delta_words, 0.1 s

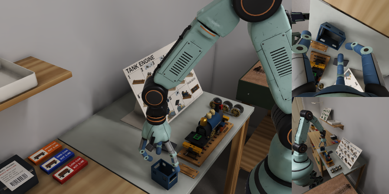R 16 655 694, 1 100 1, -72 0 70, 71, tips 0 -85 145, 19 12 146, -19 12 146. Base. Camera 744, -2 52 85, 100 3 0

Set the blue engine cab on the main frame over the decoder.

R left 2 down 14 near 2 tipnear 1 open 1t500499500i500501500m499501500 B500500500
